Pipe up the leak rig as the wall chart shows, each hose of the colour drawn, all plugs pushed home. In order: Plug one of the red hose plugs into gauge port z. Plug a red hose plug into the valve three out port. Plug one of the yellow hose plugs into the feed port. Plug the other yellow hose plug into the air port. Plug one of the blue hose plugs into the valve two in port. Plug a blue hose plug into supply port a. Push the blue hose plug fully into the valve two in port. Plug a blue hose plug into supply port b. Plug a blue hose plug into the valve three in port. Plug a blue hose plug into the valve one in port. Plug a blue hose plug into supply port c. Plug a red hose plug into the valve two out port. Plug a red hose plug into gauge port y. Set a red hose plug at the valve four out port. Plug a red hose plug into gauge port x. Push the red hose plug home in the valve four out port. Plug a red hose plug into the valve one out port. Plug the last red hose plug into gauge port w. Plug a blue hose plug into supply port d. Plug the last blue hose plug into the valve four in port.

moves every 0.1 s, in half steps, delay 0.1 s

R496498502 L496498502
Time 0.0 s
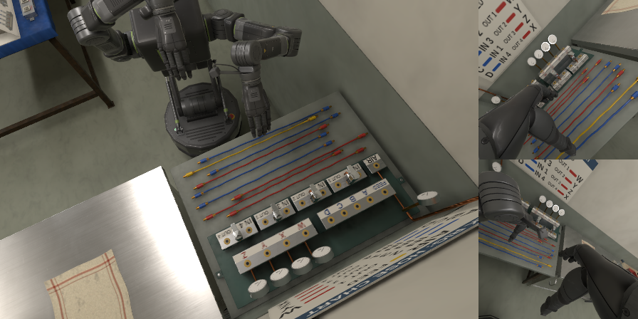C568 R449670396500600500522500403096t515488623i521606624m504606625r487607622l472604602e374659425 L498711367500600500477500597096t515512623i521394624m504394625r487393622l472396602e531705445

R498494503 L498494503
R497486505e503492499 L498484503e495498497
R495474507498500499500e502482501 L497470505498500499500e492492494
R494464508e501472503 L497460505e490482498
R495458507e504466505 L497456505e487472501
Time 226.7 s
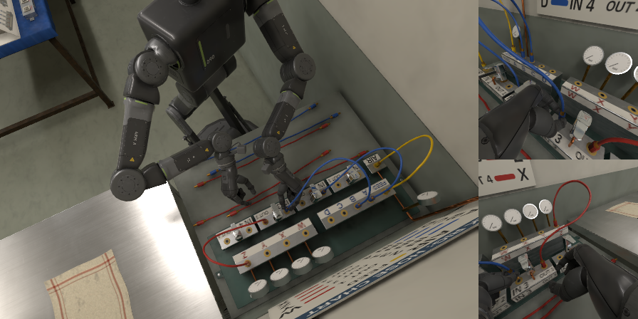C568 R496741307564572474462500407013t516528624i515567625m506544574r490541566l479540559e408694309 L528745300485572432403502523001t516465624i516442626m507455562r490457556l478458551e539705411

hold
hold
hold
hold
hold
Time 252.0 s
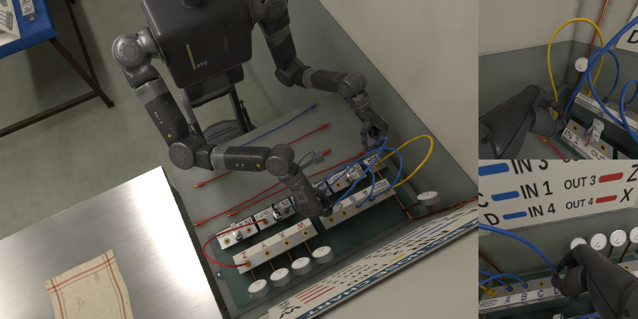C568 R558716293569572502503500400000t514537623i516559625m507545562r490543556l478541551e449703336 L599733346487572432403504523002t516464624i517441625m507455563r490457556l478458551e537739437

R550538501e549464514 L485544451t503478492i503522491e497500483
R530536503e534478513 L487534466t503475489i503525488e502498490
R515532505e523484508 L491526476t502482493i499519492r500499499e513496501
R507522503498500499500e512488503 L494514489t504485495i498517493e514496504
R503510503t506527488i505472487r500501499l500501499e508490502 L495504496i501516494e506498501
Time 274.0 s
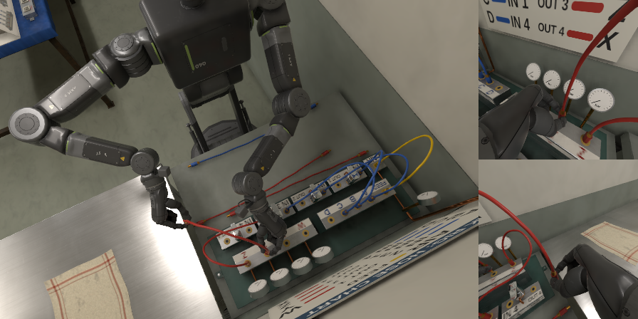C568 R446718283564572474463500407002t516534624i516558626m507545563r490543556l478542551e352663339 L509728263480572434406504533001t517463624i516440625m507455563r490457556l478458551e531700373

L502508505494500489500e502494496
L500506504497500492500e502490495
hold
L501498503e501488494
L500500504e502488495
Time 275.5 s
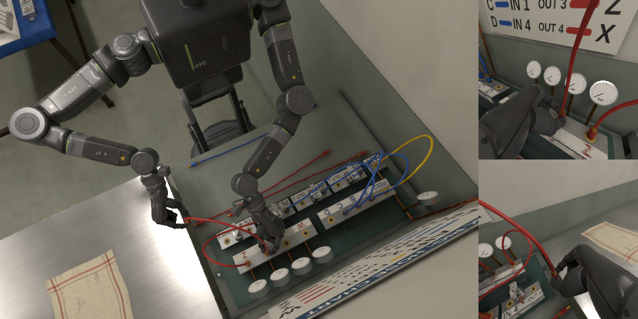C568 R446718283564572474463500407002t516534624i516558626m507545563r490543556l478542551e352663339 L509733263486571431406513532000t517462624i516440625m507455563r490457556l478458551e533695371

hold
Lt501467482
hold
L503508503t502464480i508538477
L501516503
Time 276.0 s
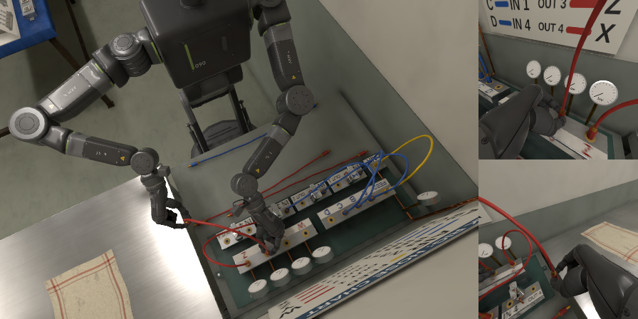C568 R446718283564572474463500407002t516534624i516558626m507545563r490543556l478542551e352663339 L508733263486571431406513532000t517462624i516440625m507455563r490457556l478458551e533695371

L500524504
L499530506
R502498501 L498536505
L498538504t503463479i508538478
L498538504
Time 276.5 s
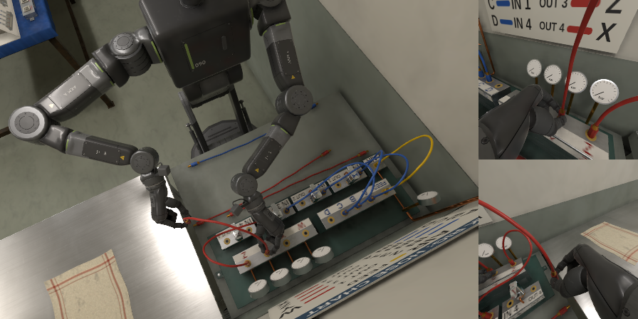C568 R446718284565572474463500407002t516534624i516558626m507545563r490543556l478542551e352663339 L508734263486570430406514532000t519460623i516439625m507455563r490457556l478458551e532696371

L498530505
L500524504
L504512500
L507504499
hold
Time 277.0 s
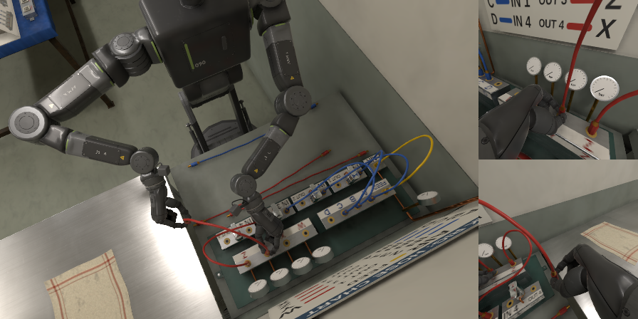C568 R446718284565572474463500407002t516534624i516558626m507545563r490543556l478542551e352663339 L508736263486570430406514532000t521457622i515436626m507455563r490457556l478458551e532696372

hold
hold
L504502500t500481491i505525491
L504498500t500498499i500503499
L504496500t499500500i499499500
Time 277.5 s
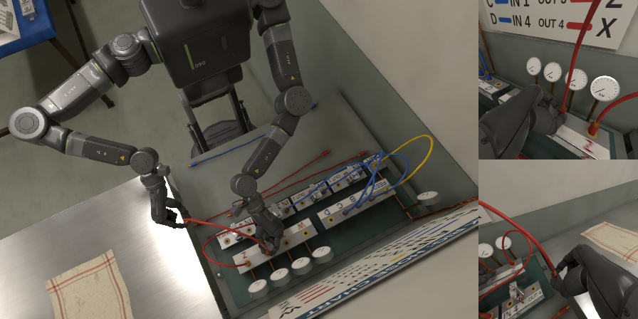C568 R446718283564572474463500407002t516534624i516558626m507545563r490543556l478542551e352663339 L508736264486571431406513532000t522459623i520437626m507455563r490457556l478458551e532696372

L504492502t498500500i495498500
L504488511t499501500i498498500e514486498
L506478520t500501499i499498499e529482500
L510458540t498509500i499496499m500501504r500501502l500501501
R506496507 L514448557t496511501i500498500m499501506r500502506l501502505
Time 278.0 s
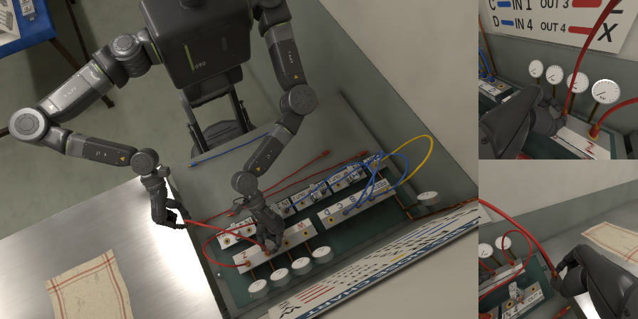C568 R446718283564572474463500407002t516534624i516558626m507545563r490543556l478542551e352663339 L509733266486571431406513532003t521462623i515433626m507455563r490457556l478458551e535694372

R531496519 L515456568t496509501i500501500m499500506r500501504l500501504
R561496530497502501500t500517494 L516474576t497504501m499499504r500503504l501502504
R587496540e573504437 L520486591t498502501m500499503r500502504l501502503e562508537
R593498542e585502434 L522486596m500500502l501501503e562506542
R563496531 L514492566m500500502
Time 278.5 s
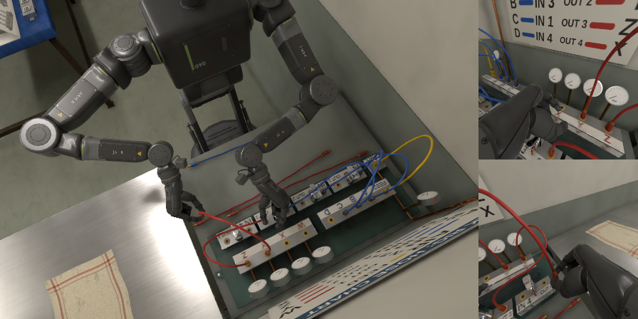C568 R459718289564572473462499408002t515535624i516558626m507545563r490543556l478542551e361664331 L513724285486571431406513532014t516472624i515433625m506455570r490461563l479461557e552695379

R524498515 L505496528t499500500m500500502r500499502l500500501
R498498504t502518493i503481492 Lm500500502l500500501
Rt502517494i503483493 Ll500500501
Lm500501501
Lm500501501
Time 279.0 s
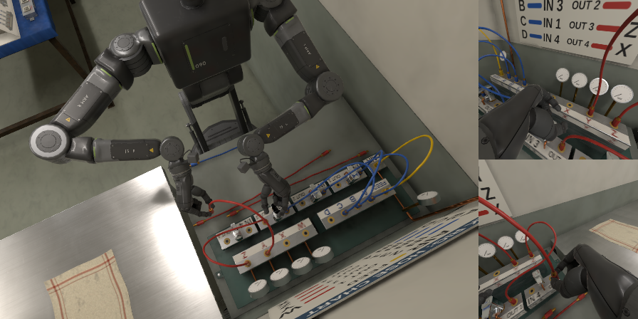C568 R464718292564572473462499408002t514535624i516558626m507545563r490543556l478542551e368665326 L514724291486571431406513532013t515473625i515433625m506456573r490460566l479461559e557695383

R505496502 L505498502
Lm500500501
hold
L501498503
hold
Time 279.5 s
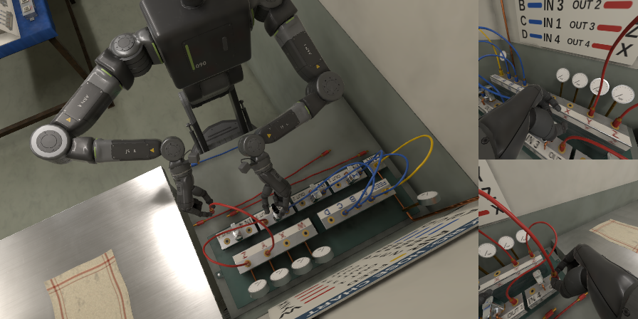C568 R465718292564572473462499408002t514535624i516558626m507545563r490543556l478542551e369664326 L514724291486571431406513532013t515473625i515433625m506456574r490460566l479461559e557695383

R501498503
hold
L501498503e494516504
Le480548515
L499498502e466572526
Le458578529
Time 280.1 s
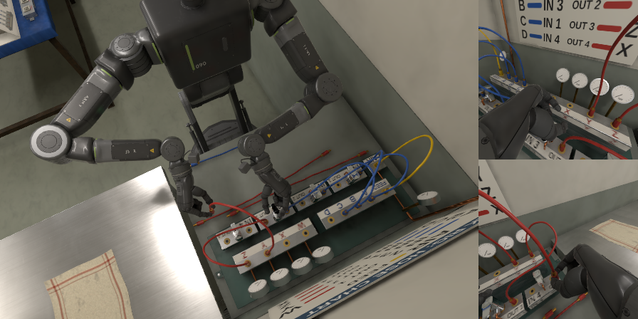C568 R465718292564572473462499408002t514535624i516558626m507545563r490543556l478542551e369665326 L514724291486571431406513532013t515473625i515433625m506456574r490460566l479461559e556700385

Le449574529
Rt503517494 Le442572531
Le436566530
L501498503e428562528
Le421554528
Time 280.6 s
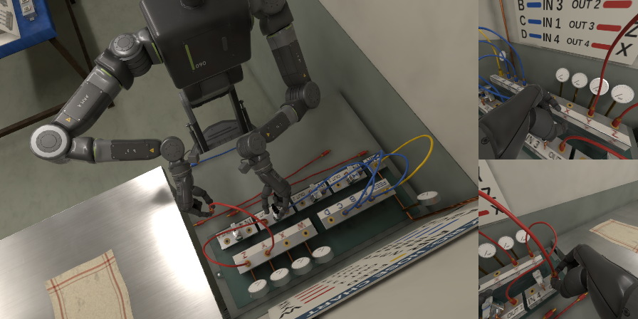C568 R465718292564572473462499408002t515535624i516558626m507545563r490543556l478542551e369665326 L514724291486572432406512533013t515473625i515433625m506456574r490460566l479461559e542718392

Le415546527
Le409540526
Le403532524
L503498503e417520519
Le451508511
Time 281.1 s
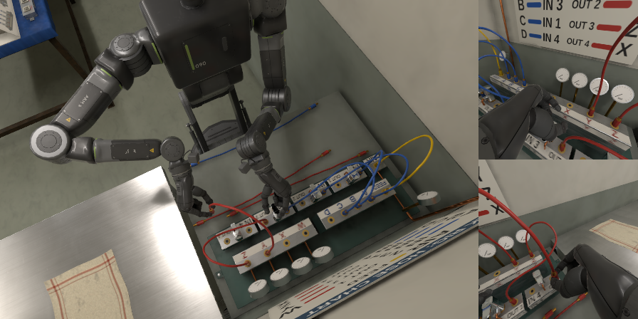C568 R465718292564572473462499408002t515535624i516558626m507545563r490543556l478542551e369665326 L514724291485572432406512533013t515473625i515433625m506456574r490460566l479461559e520730399

hold
hold
hold
R508498506 L502498510
R543496522497502501500 L512492545e540512523
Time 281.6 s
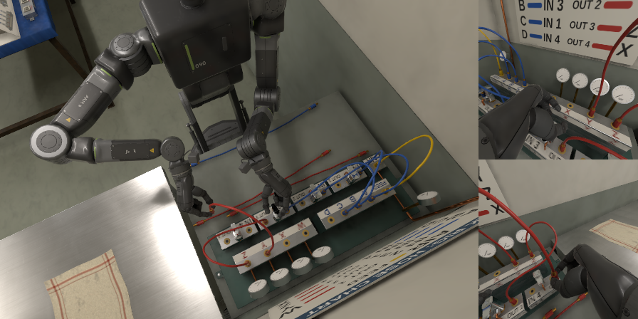C568 R465718292564572473462499408002t515535624i516558626m507545563r490543556l478542551e369664326 L515724291486571431406513532013t515473625i515433625m506456574r490460566l479461559e514731400

R583496540 L528488583e586518544
R608494552497502501500t503519493i503482493e615538451 L548492601501498503500e614512554
R610496553t503517494i503483494e614560467 L561496598502498505500e605506559
R605498550499504502500i503484494e618556477 L572500588502498505500e582506566
R599496548t503520492i504480491e624534484 L577502577503498508500e563506573
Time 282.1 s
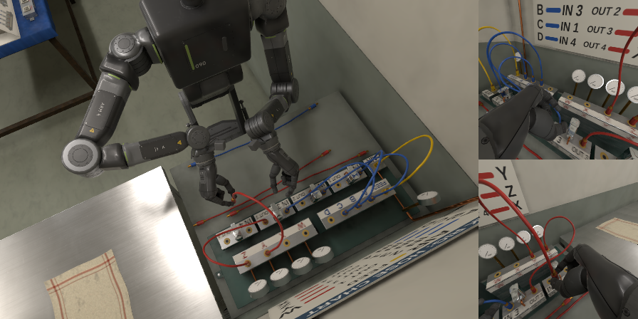C568 R487717302563572471460497408002t515535624i516558626m507545563r490543556l478542551e397674316 L525722312486571431406511531013t515473625i515433625m506456574r490460566l479461559e537735415

R600494550498502499500t502517494i503483493e629520493 L585504570503498508500e558502575
R603498549496502500500e628516504 L590506568503498508500e557496577
R602510547e624520513 L591508566503498508500e554492580
R602522542t503517494 L591506566503496508500e553486581
R588548529e584564536 L581506559502496505500
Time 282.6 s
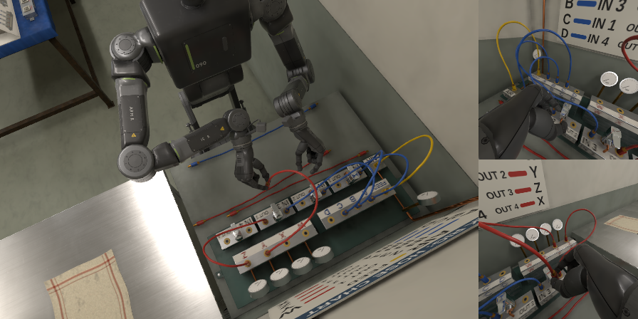C568 R511718313562572468458495409002t515535624i517558626m507545563r490543556l478542551e424679317 L545724328482572433405504530013t515473625i515433625m506456574r490460566l479461559e548734432

R574572516498500499500e560596547 L567504551502498505500
R556592502t504520492i503480492e535606553 L540502534
R548592487t504524490i504477489e524590553 L517498516
R542576471t504527488i504473487e522562543 L503498503
R542554460t505530486i506470485
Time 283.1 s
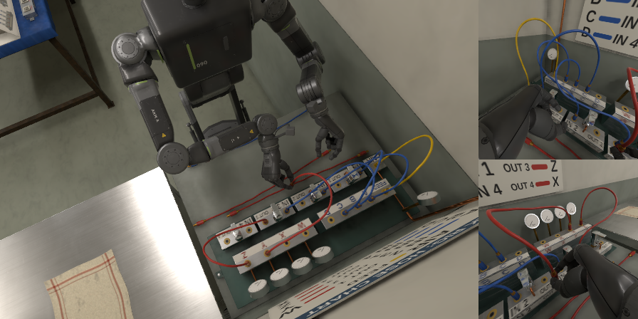C568 R531737316561572467458495409001t516535624i516558626m507545563r490543556l478542551e439699329 L560725339480572433404500528013t515473625i515433625m506456574r490460566l479461559e557730446

R541530455t505533483i507467482
R535512457500500500500t505535482i507466481 L497498501500498500500
R520502470 L497498501
R506500483
R499498493t504531484i506468483
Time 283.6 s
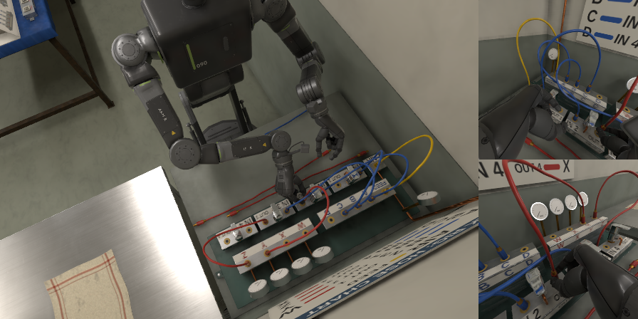C568 R541745307561572467458495410000t516536623i516558625m507545563r490543556l478542551e446702334 L560726339481572433404500527013t515473625i515433625m506456574r490460566l479461559e556731446

Rt503524490i505475489m500501499r500500499l500500499
Rt502516494i503483493
Rt502515495i503483494
hold
Rm500500501
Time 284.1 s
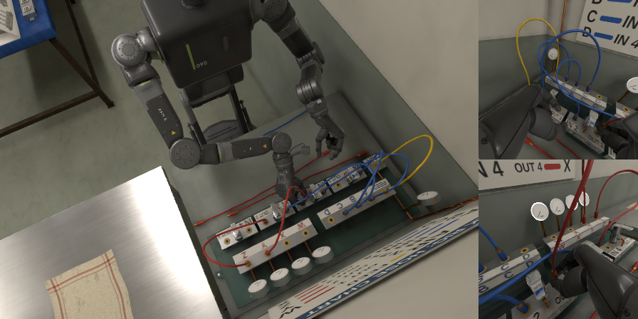C568 R541745306561572467458495410002t517535624i516558626m507546562r490543555l478542550e446702334 L560726339481572433404500527013t515473625i515433625m506456574r490460566l479461559e556731446

R496498500 L496498500
R493498501 L493496501
R493498501 L493496501
hold
hold
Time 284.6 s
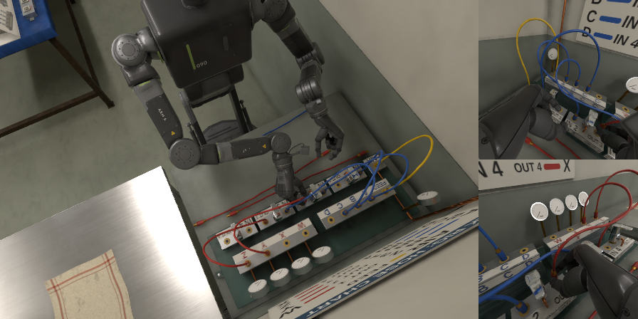C568 R541745306561572467458495409002t517535624i517558626m507546563r490543555l478542550e445702334 L559726339481572433404500527013t515473625i515433625m506456574r490460566l479461559e556731446

hold
hold
hold
hold
hold
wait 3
